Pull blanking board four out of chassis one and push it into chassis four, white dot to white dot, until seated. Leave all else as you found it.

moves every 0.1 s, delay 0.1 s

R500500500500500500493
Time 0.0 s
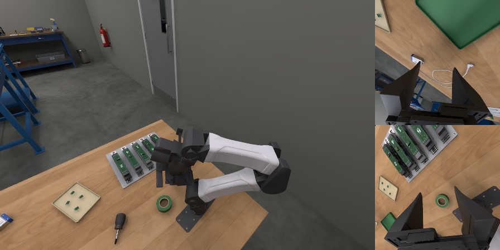C539 R485629346467591527594530515075 L356634262481592534467526409075

R498500502499501500500
R495500505497504499488 L500500500
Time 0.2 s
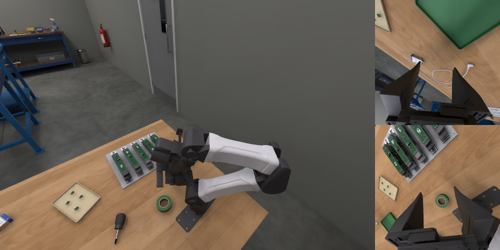C539 R485629346467591527594530515068 L356634262481592533467526409075

R488499511494508498500
R479498519490513498493
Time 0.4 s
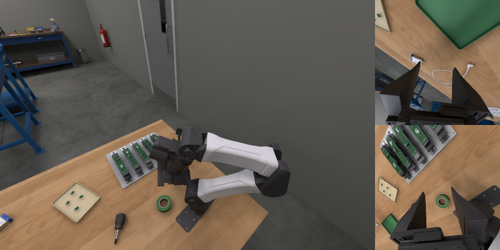C539 R485629348470592526595528511061 L356634262481592533467526409075

R470499527487518499500
R464501534484523498493
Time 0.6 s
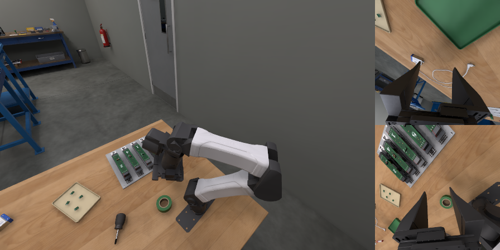C539 R481629352474594522596527498054 L356634262481592533467526409075

R461504538482526498500
R460508540480528498494
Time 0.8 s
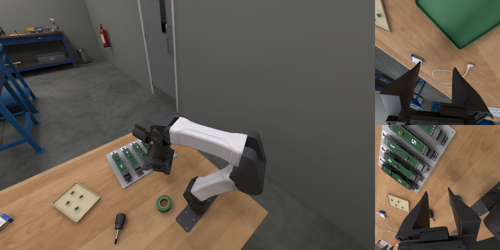C539 R474630358479597515595524480047 L356634262481592533467526409075

R461514539479529498500
R462517539480529499493
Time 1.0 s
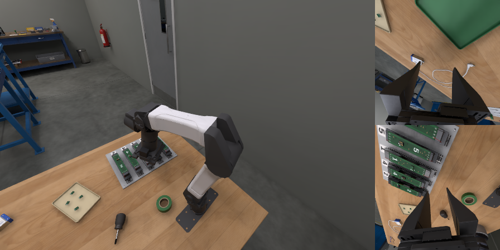C539 R466632366482598505590518460041 L356634262481592533467526409075

R466519536481528499500
R471520531483525499500
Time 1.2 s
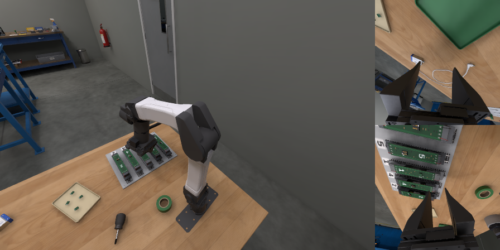C539 R458635374482598496580512442034 L356634262481592533467526409075

R479517524486520499500
R486513516490513500500
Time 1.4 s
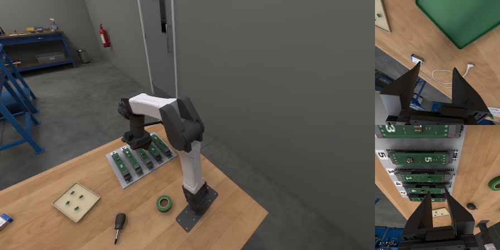C539 R453638380481598489570505429034 L356634262481592533467526409075

R492508509494508500500
hold
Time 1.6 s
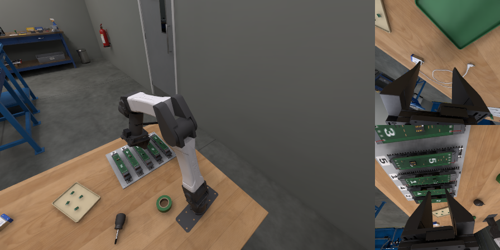C539 R451640382480597485565502424034 L356634262481592533467526409075

hold
hold
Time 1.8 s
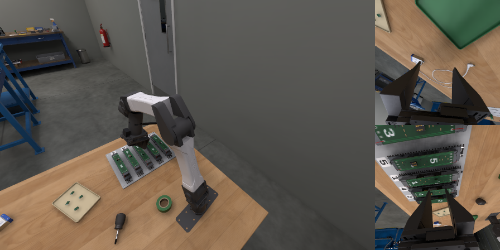C539 R450641383480597485563501423034 L356634262481592533467526409075

hold
R499505500
R497511499499502499496
R496518498499504499500
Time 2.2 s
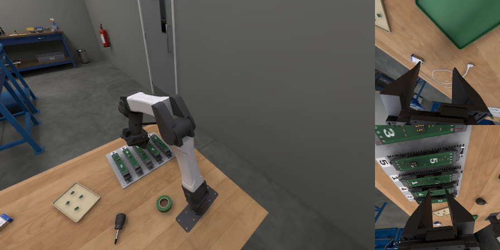C539 R450641383480597485563501423034 L356634262481592533467526409075

R496523496499505499497
R496525495499504498500
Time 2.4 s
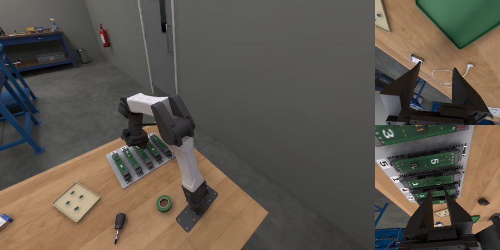C539 R449643383479597485561501421030 L356634262481592533467526409075

R496524495499503498496
R498519496
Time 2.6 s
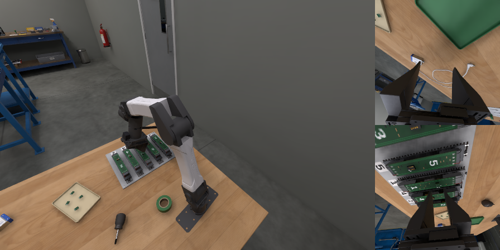C539 R448647382479597486559501419027 L356634262481592533467526409075

R500514497
R501510498
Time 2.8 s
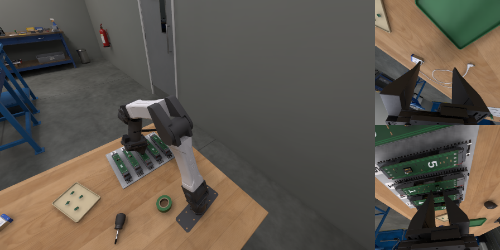C539 R447651381479597486558500419023 L356634262481592533467526409075

hold
hold
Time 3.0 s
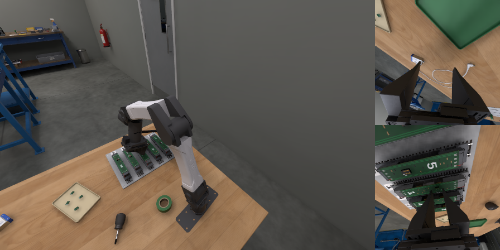C539 R447652381479597486558501419023 L356634262481592533467526409075

R500505498500501499497
hold
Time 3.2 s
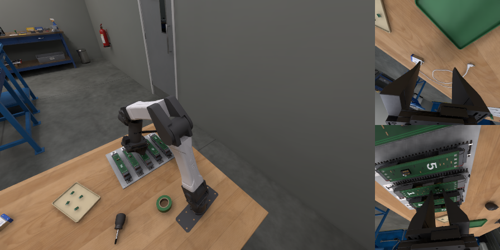C539 R447652381479597486558501419023 L356634262481592533467526409075

hold
hold
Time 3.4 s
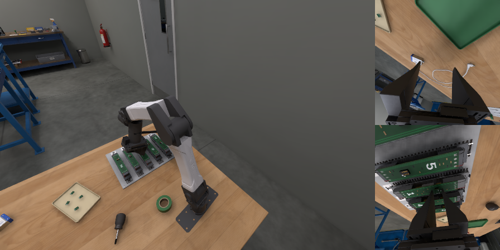C539 R447652381479597486557501418020 L356634262481592533467526409075

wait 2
R501501499
R500500499499500499496
R500500499
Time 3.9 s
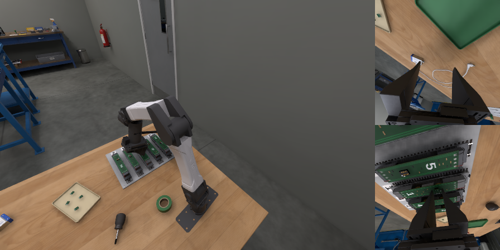C539 R447652381479597486557501418020 L356634262481592533467526409075

R499499500500500500496
hold
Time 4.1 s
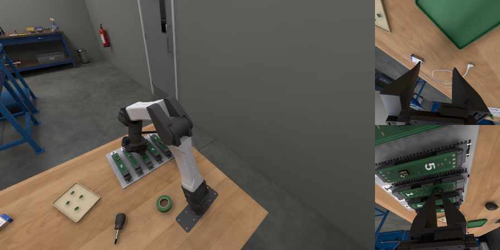C539 R448652381480597485557499418016 L356634262481592533467526409075

R499500499500500500497
hold
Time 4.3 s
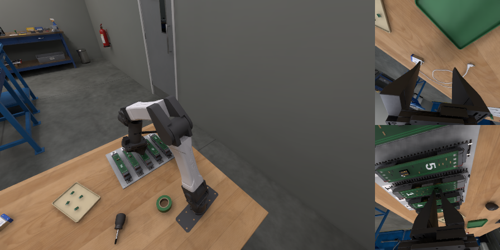C539 R447652381479597486557500418012 L356634262481592533467526409075

R500500499499500499497
hold
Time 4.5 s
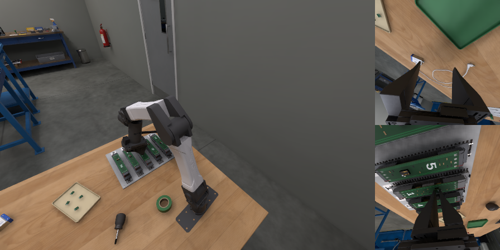C539 R447652381479597486557501418010 L356634262481592533467526409075

hold
hold
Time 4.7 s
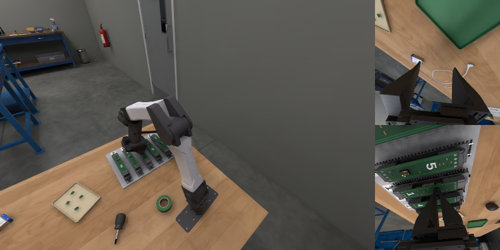C539 R447652381479597486558501418009 L356634262481592533467526409075

R497493502501500502500
R495487504503500504500
R492482505505500505500
R490477508506500507500
R489473509507500508500
R488470509507500509500
R488472510507500509500
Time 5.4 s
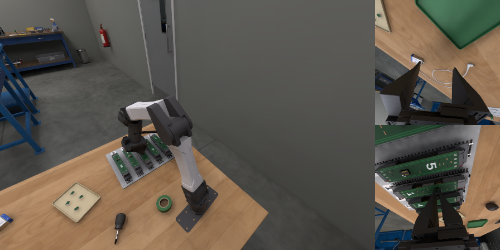C539 R447651381478597486558501418009 L356634262481592533467526409075

hold
hold
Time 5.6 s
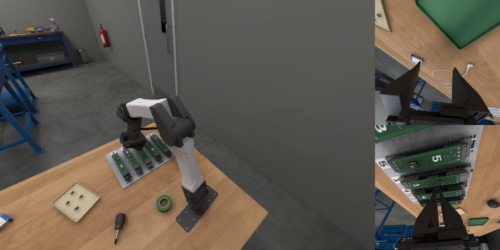C539 R445645383473596491557509418009 L356634262481592533467526409075

hold
R497497501501503501500
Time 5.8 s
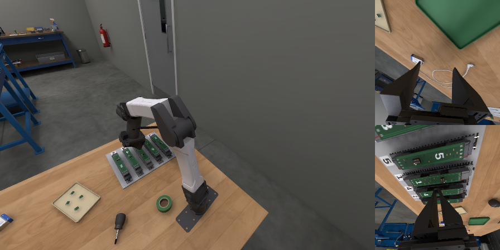C539 R445645383472596492557510418009 L356634262481592533467526409075

R496496500500507500500
R494495499499515498500
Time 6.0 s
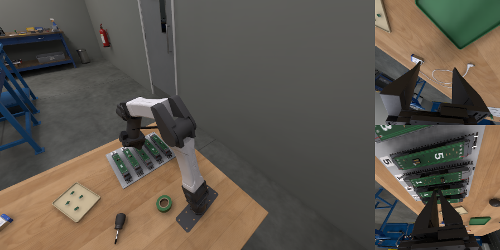C539 R445645383472596492555509417009 L356634262481592533467526409075

R491495498499523497500
R489497496498530496500
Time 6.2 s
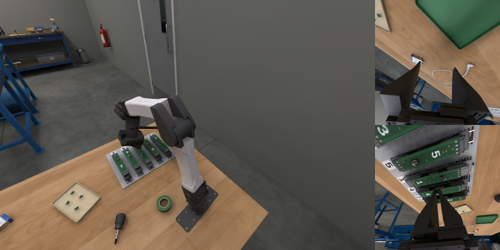C539 R444643383472596495545508411009 L356634262481592533467526409075

R489500495498535496500
R488501495498539496500
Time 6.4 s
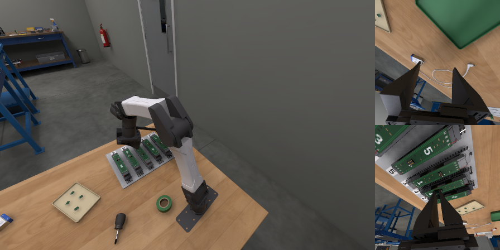C539 R442643382474597499525506403009 L356634262481592533467526409075

R488502495498540497500
R488503496499539499500
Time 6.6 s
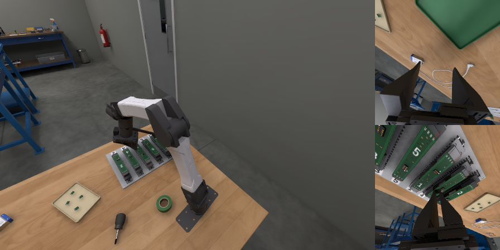C539 R440643381477597504498504400009 L356634262481592533467526409075

R488505495500539500500
R487506495500539501500
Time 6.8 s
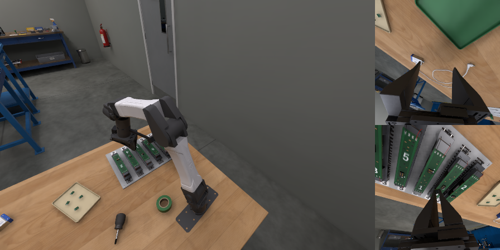C539 R438644380479597509472503404009 L356634262481592533467526409075

R486508495501539502500
R488508497501535503500
